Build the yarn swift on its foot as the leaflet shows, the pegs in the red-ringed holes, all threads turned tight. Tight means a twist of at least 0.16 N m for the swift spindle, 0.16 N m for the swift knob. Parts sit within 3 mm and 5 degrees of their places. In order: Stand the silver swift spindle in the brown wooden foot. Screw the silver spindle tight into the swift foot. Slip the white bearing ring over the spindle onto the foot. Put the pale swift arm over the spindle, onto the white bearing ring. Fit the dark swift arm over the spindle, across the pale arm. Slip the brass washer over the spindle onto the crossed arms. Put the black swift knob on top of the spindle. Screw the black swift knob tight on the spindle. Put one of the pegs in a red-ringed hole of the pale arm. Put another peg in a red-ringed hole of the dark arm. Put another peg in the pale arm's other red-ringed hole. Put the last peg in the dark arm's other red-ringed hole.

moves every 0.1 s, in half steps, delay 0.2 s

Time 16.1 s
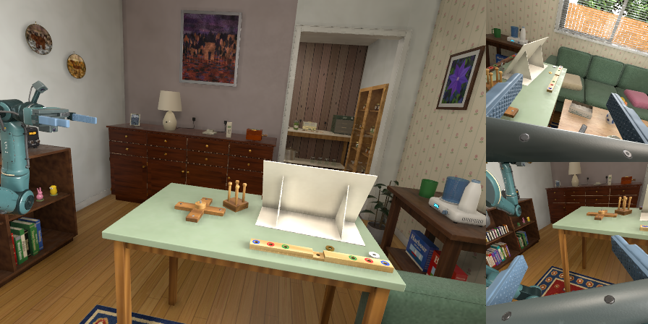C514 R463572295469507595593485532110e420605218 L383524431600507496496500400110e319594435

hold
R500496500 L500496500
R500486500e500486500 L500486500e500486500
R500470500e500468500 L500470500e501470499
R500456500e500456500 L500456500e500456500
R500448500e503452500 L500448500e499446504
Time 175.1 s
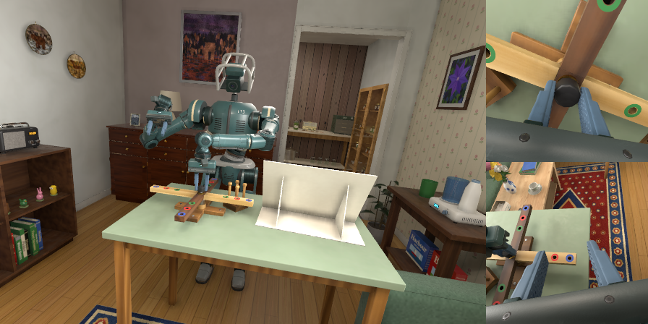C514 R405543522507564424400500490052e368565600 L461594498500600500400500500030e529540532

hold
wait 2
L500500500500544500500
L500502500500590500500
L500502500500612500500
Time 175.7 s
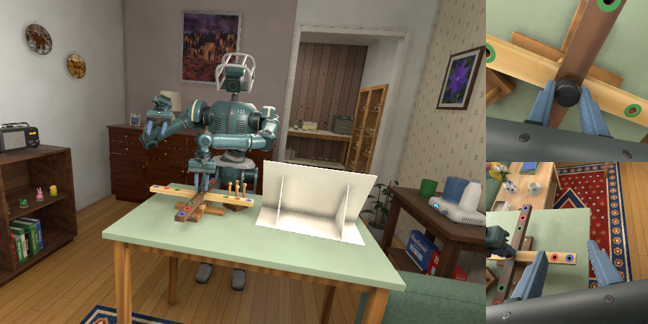C514 R405543522507564424400500490052e368565600 L461594498500600500400500502030e529540532

L500502500500612500500
L500502500500612500500
L500502500500614500500
L500502500501614499500
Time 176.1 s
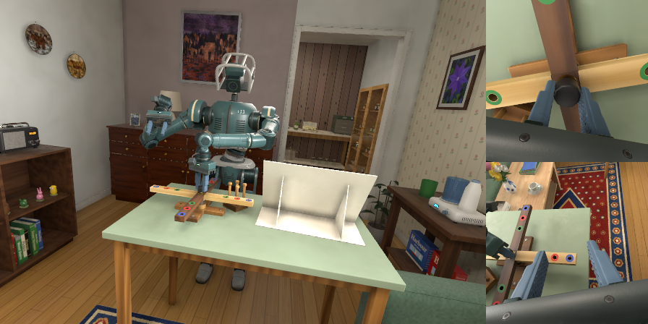C514 R405543522507564424400500490052e368565600 L462594498500600500431500572030e530538531

L500502500501614499500
L500502500503614500500
L500502500501614501500
L500502500500614500500
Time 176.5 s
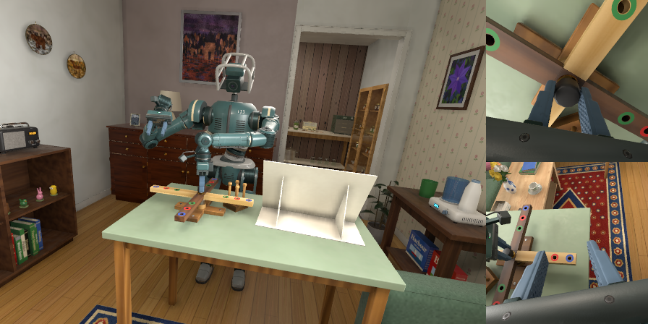C514 R405543522507564424400500490052e368565600 L462594498500600500505500600030e530536531

L500502500501612499500
L500502500501612499500
L500502500501614499500
L500500500501614499500
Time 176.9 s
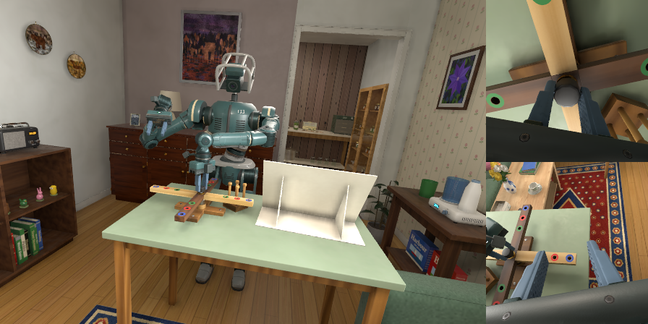C514 R405543522507564424400500490052e368565600 L462595498500600500575500566030e530535531

L500500500501614499500
L500500500501614499500
L500500500501614499500
L500500500500612497500
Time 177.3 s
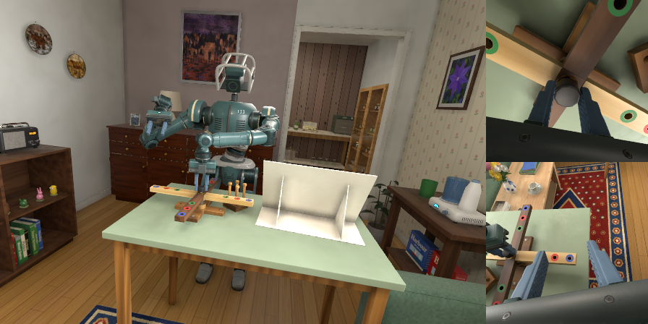C514 R405543522507564424400500490052e368565600 L461595498499600500600501500030e530534530

L500500500500606497500
L500500500500568497500
L500500500500528497500
hold
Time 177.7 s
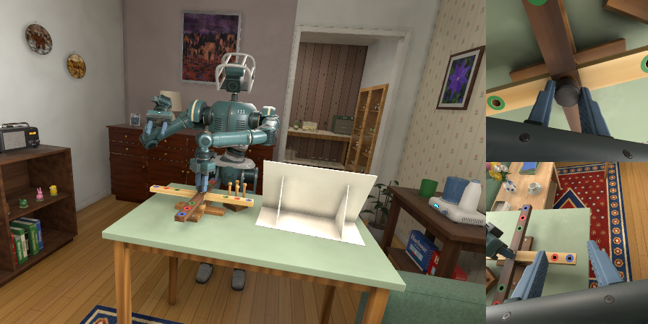C514 R405543522507564424400500490052e368565600 L461595498499600500571501429030e530534530

hold
L500500500499500499512
hold
hold
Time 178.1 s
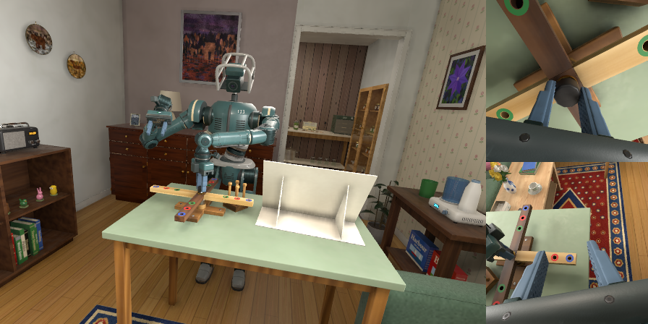C514 R405543522507564424400500490052e368565600 L461595498500600501561501421030e529533531

hold
L500500500500492500500
L500500500500454500500
L500500500499414501500
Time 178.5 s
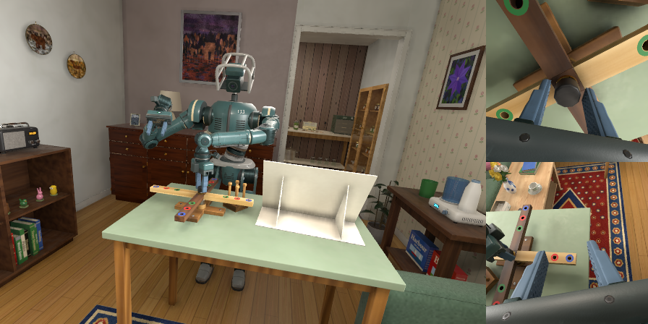C514 R405543522507564424400500490052e368565600 L461595498501600500562500421042e529533531

L500502500499392501500
L501502499500388500500
L501500499500386500500
L500500500500388500500e503512503
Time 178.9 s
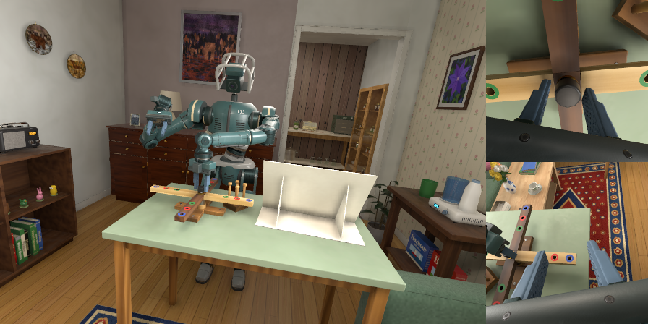C514 R405543522507564424400500490052e368565600 L461595498500600500595500470042e530534531

L501500501500388500500
L501500501500386500500
L500500500499386499500
L500500500500388500500
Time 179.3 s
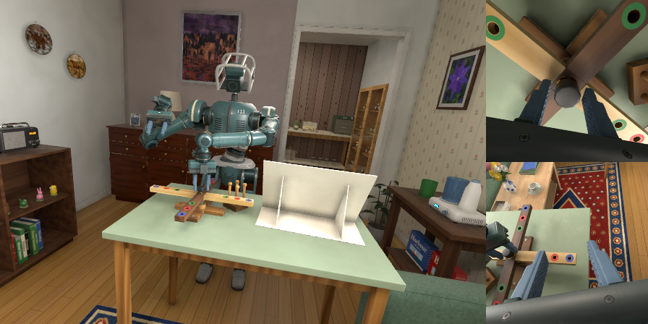C514 R405543522507564424400500490052e368565600 L462595498500600500588500548042e530536531

L500500500499388501500
L500500500497386500500
L500500500499386499500
L500500500500388500500
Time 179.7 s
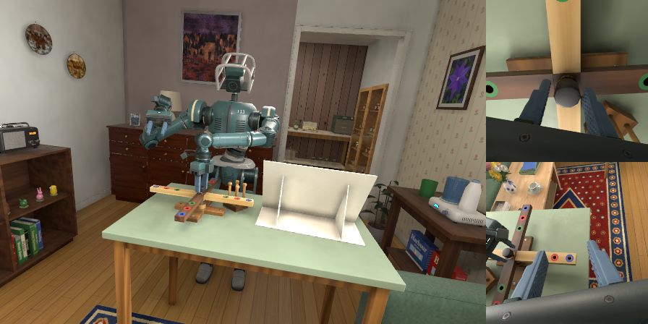C514 R405543522507564424400500490052e368565600 L462595498500600500535500594042e530536531

L500500500500388500500
L500500500500388500500
L499500501500386500500
L500502500499386501500
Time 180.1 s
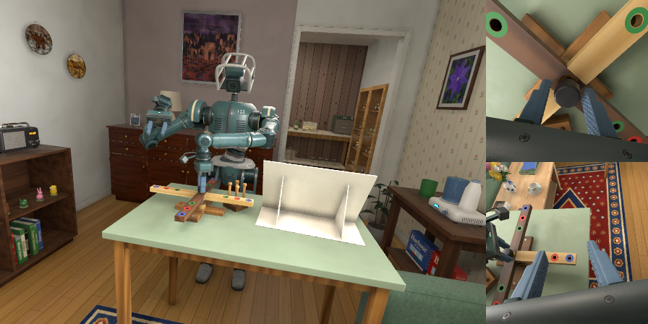C514 R405543522507564424400500490052e368565600 L462595498500600500448500585042e529537531

L500502500497388500500
L500500500499388499500e499514504
L499500501500388500500
L501500501500386500500
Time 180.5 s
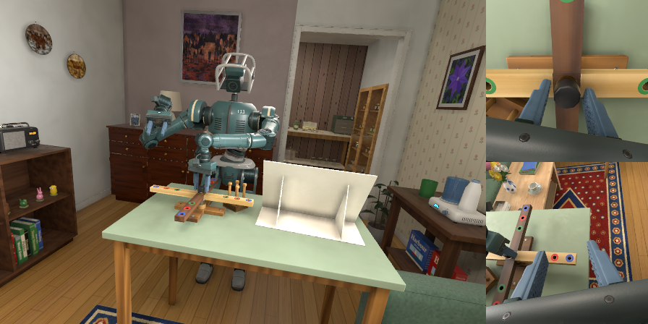C514 R405543522507564424400500490052e368565600 L462595498500600500402500521042e529539531

L503500500500386500500
L500500500500388500500
L500502500500388500500
L499500501499386499500
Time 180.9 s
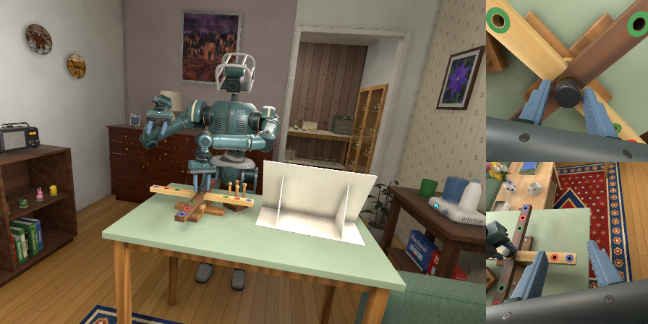C514 R405543522507564424400500490052e368565600 L462595498500600500417500444042e529542532

L499500501499386499500
L500500500500396500500
L500500500500432500500
hold
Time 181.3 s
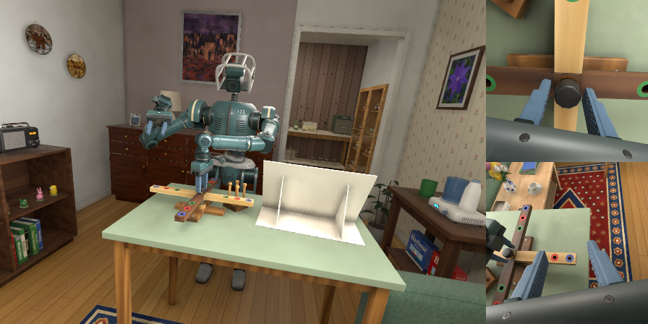C514 R405543522507564424400500490052e368565600 L462595498500600500474500404042e529543532

hold
L500500500500500500500
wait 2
L500500500500500500460
L500500500500500500460
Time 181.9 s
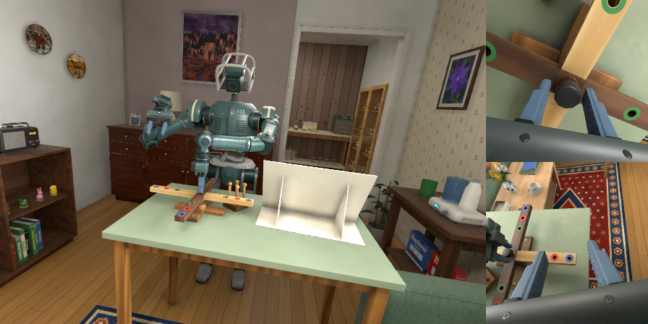C514 R405543522507564424400500490052e368565600 L462595498500600500504500400042e529544533

L500500500500500500461
hold
L501500501500508500500
L500500500500546500500
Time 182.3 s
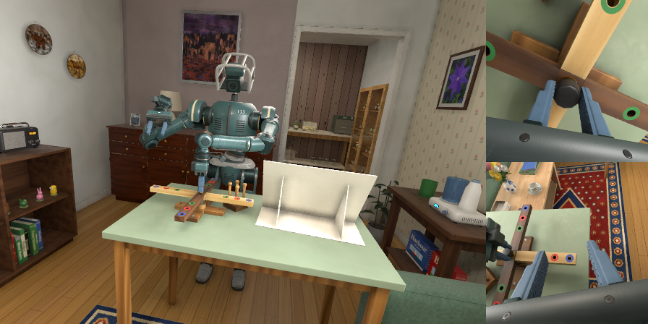C514 R405543522507564424400500490052e368565600 L462595498500600500504500400031e529544533

L500500500500586500500
L500500500501608501500
L500500500501612501500
L501500501500614500500
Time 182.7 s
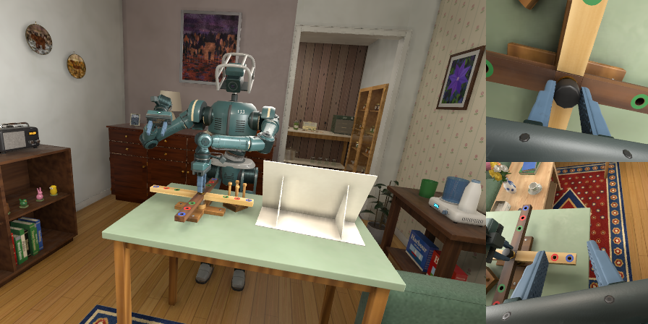C514 R405543522507564424400500490052e368565600 L462595498500600500464500407031e529542532

L501500501501614499500
L500500500501614499500
L501500501503612500500
L501500501501612499500
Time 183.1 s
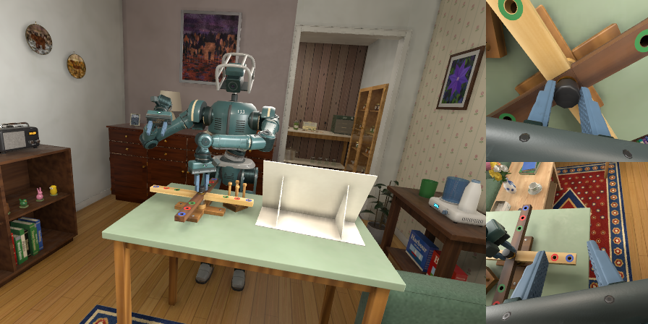C514 R405543522507564424400500490052e368565600 L461595498500600500408500462031e530540532

L501500501501612499500
L501500501501614499500
L501500501501614499500
L501500501501614499500
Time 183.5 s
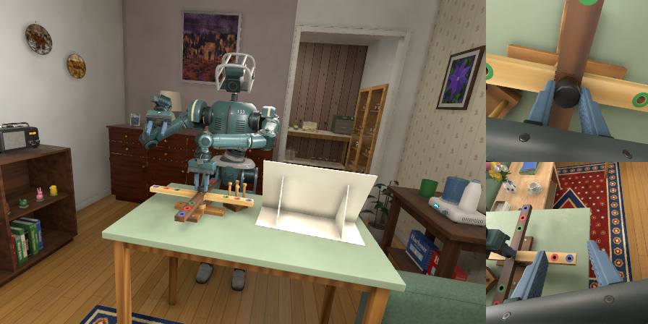C514 R405543522507564424400500490052e368565600 L461595498500600500408500540031e530538531

L500500500501612499500
L500500500501612499500
L500500500501614499500
L500500500501614499500
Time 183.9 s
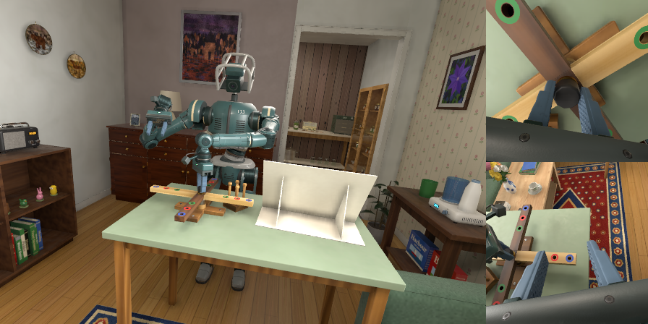C514 R405543522507564424400500490052e368565600 L461595498499600500456500590031e530537531

L500500500500612500500
L500500500500612500500
L500500500500614500500
L500500500500614500500
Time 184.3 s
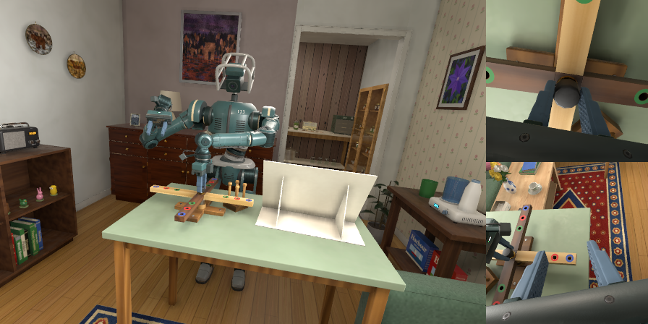C514 R405543522507564424400500490052e368565600 L461595498500600500544500590031e530536531

L500500500500614500500
L500500500501612499500
L500500500501612499500
L500498500500614500500
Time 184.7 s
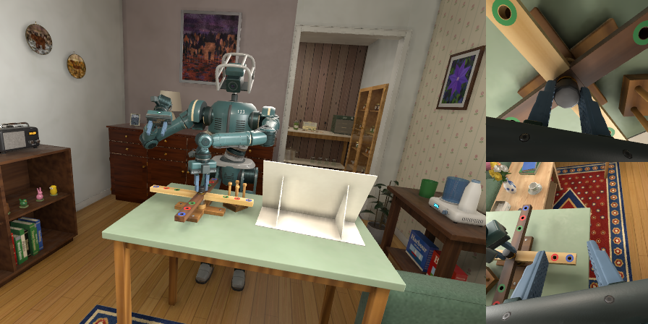C514 R405543522507564424400500490052e368565600 L461595498500600500595500530031e530534531

L500498500500614500500
L500498500500614500500
L500498500500606500500
L500498500500568500500
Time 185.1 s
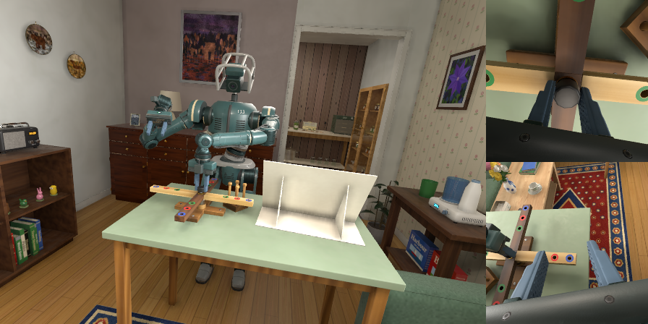C514 R405543522507564424400500490052e368565600 L462595498500600500588500452031e530534530

hold
L500498500499504499500
hold
L500498500500500500511
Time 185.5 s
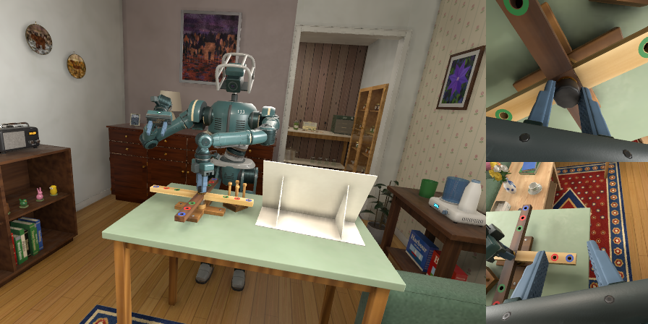C514 R405543522507564424400500490052e368565600 L462595498500600500562500421031e530533530

hold
hold
hold
L500502500500494500500
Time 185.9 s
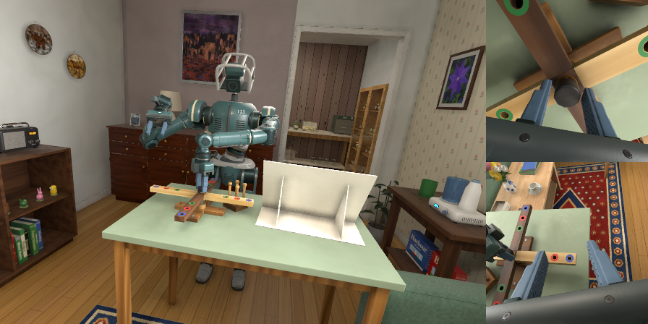C514 R405543522507564424400500490052e368565600 L462595498500600500562500421042e530533530

L500502500500456500500
L500502500500414500500
L500500500500392500500
L500500500500388500500e499512501
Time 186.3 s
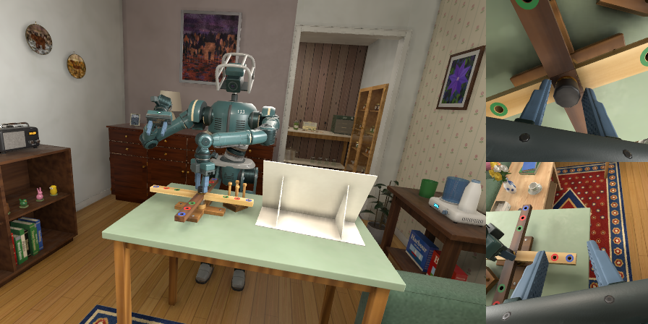C514 R405543522507564424400500490052e368565600 L462595498500600500576500435042e530533530

L500500500500386500500
L500500500500386500500
L500500500500388500500
L500500500500388500500
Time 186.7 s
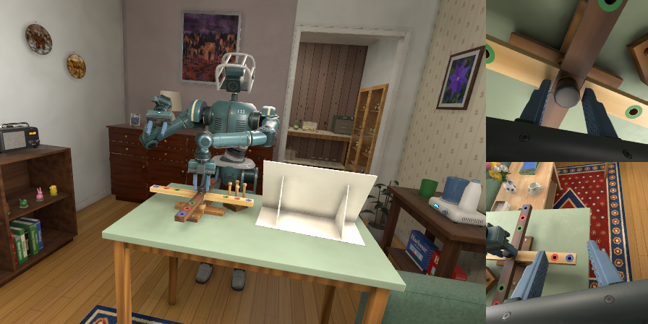C514 R405543522507564424400500490052e368565600 L461595498500600500599500510042e530535531

L500500500499386499500
L500500500499386499500
L500500500500388500500
L500500500499388501500
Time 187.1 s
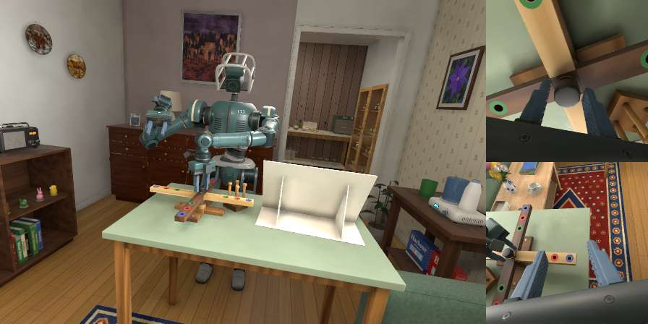C514 R405543522507564424400500490052e368565600 L461595498501600500553500585042e529536531

L500500500499388501500
L501500501500386500500
L503500500500386500500
L500500500500388500500
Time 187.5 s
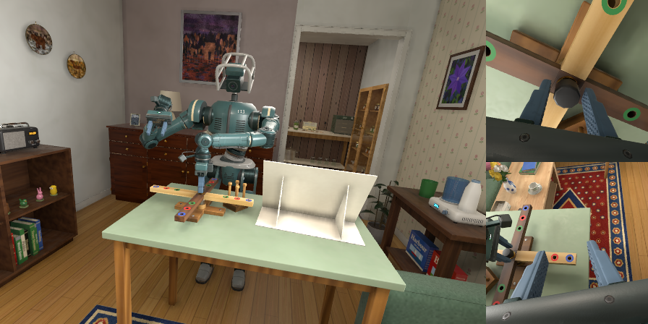C514 R405543522507564424400500490052e368565600 L462595498500600500476500597042e530537531

L500500500500388500500
L500502500499386499500
L500502500499386499500
L499500501500388500500e497514503
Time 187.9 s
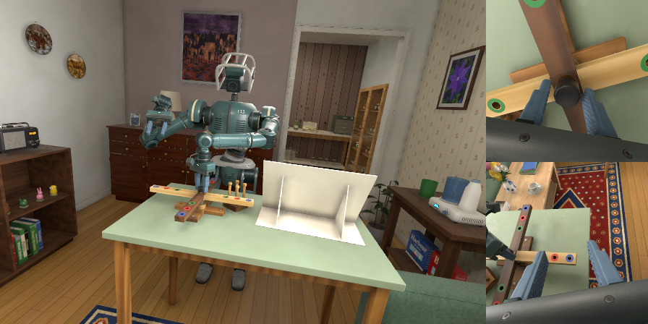C514 R405543522507564424400500490052e368565600 L462595498500600500413500549042e530538531

L500498500500388500500
L500500500499388499500
L500500500499386499500
L500502500500386500500
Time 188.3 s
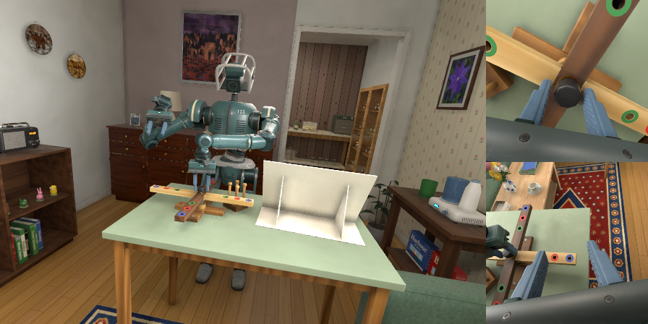C514 R405543522507564424400500490052e368565600 L462595498500600500404500471042e529540532

L500500500499388501500
L500500500499388499500
L499500501499388499500
L499502501500394500500
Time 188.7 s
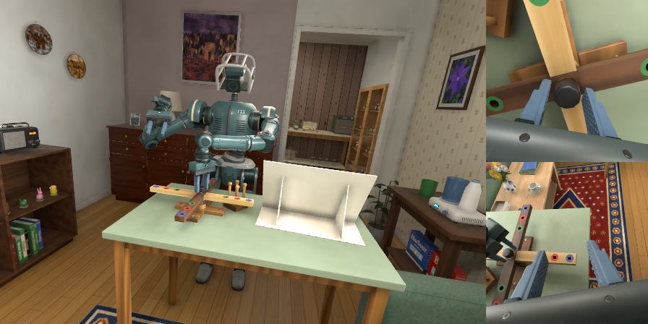C514 R405543522507564424400500490052e368565600 L462595498500600500454500411042e529542532

L500500500500432500500
L500500500500472500500
L500500500
hold
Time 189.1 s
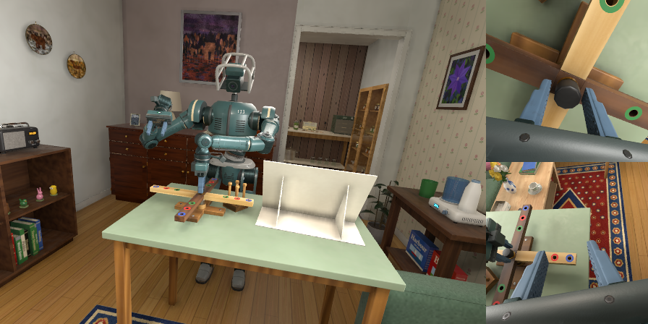C514 R405543522507564424400500490052e368565600 L462595498500600500504500400042e529543533

L500500500500502500460
L500500500500502500460
L500500500500500500465
hold
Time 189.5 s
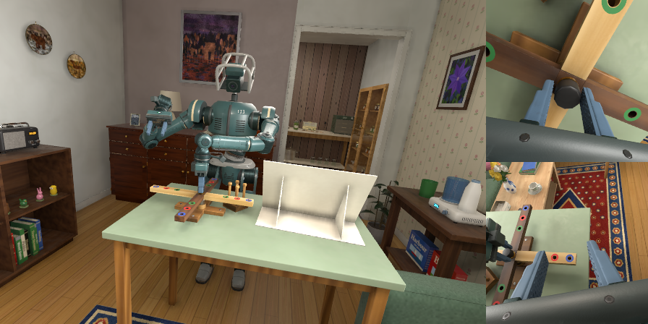C514 R405543522507564424400500490052e368565600 L462595498500600500503500400032e529543533

L500500500500508500500
L500500500500546500500
L500500500500586500500
L500500500501608501500
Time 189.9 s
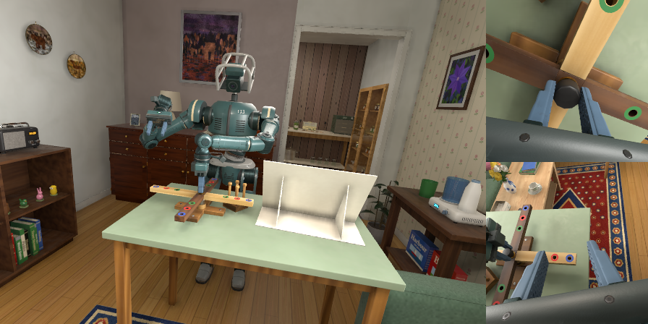C514 R405543522507564424400500490052e368565600 L462595498500600500491500400031e529543532

L500500500501612501500
L499500501500612500500
L500498500501612499500
L501498501503614500500
